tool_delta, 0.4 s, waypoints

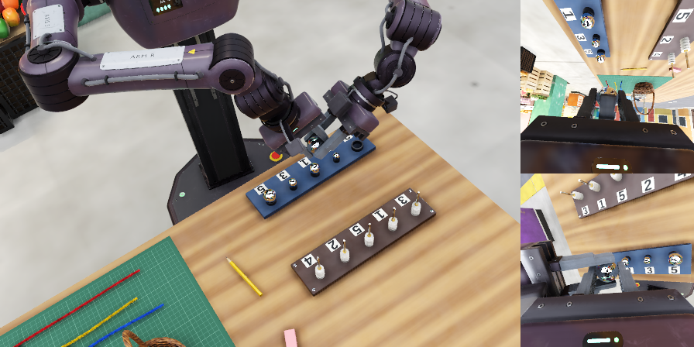R -9 783 654, 41 90 17, -83 44 -33, 34. L -8 784 654, -73 61 -29, 37 0 -93, 34. Camera 951, -12 79 60, 99 15 0

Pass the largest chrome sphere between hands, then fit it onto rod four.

R500500500500500500466 L500500500500500500516
